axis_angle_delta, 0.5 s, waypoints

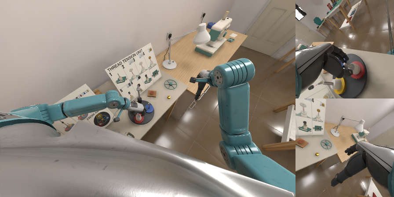R 456 -123 1143, 0 0 -100, 100 0 0, 96, tips 15 -12 123, 21 106 124, 4 106 125. L 314 154 939, 0 0 -100, -50 86 0, 33, tips 15 -20 125, 25 -69 126, 6 -69 125. Base. Head 17 58. Camera 89 21 1531, 51 16 -84, 30 -95 0

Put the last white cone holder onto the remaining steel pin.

left position: -0.6 3.3 7.9; rotation: 0.22 0.09 -0.97 13.3; gripper: 5.0; thumb: 0.0 0.6 0.0; index: -0.1 -1.1 -0.1; middle: 0.0 -1.0 0.0
base: 0.0 0.0 0.0
